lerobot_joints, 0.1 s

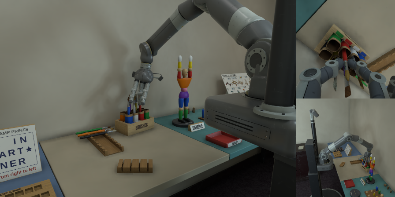R joints 9 47 23 82 -25 62 -149, 694 116 165, 0 17 -99, -82 56 10, 7, tips 0 -16 176, 30 119 161, 0 14 179, -30 119 162. Torso joints 746. Base. Camera -312 593 403, 87 -45 -20, -46 -89 0
{"j1.pos": 8.8, "j2.pos": 46.6, "j3.pos": 23.1, "j4.pos": 82.3, "j5.pos": -25.4, "j6.pos": 61.7, "j7.pos": -149.1, "grip.pos": 5, "thumb_x.pos": 0.0, "thumb_y.pos": -16.2, "thumb_z.pos": 176.2, "index_x.pos": 30.3, "index_y.pos": 119.3, "index_z.pos": 160.9, "middle_x.pos": 0.0, "middle_y.pos": 14.0, "middle_z.pos": 179.2, "ring_x.pos": -30.3, "ring_y.pos": 119.0, "ring_z.pos": 162.1, "t1.pos": 745.8, "forward.pos": 0.0, "left.pos": 0.0, "turn_left.pos": 0.0}

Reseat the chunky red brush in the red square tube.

{"j1.pos": 9.1, "j2.pos": 47.1, "j3.pos": 23.2, "j4.pos": 82.1, "j5.pos": -25.2, "j6.pos": 61.5, "j7.pos": -149.3, "grip.pos": 0, "thumb_x.pos": 0.0, "thumb_y.pos": -14.0, "thumb_z.pos": 175.3, "index_x.pos": 30.3, "index_y.pos": 119.4, "index_z.pos": 160.8, "middle_x.pos": 0.0, "middle_y.pos": 9.6, "middle_z.pos": 177.5, "ring_x.pos": -30.3, "ring_y.pos": 121.1, "ring_z.pos": 160.8, "t1.pos": 745.8, "forward.pos": 0.0, "left.pos": 0.0, "turn_left.pos": 0.0}
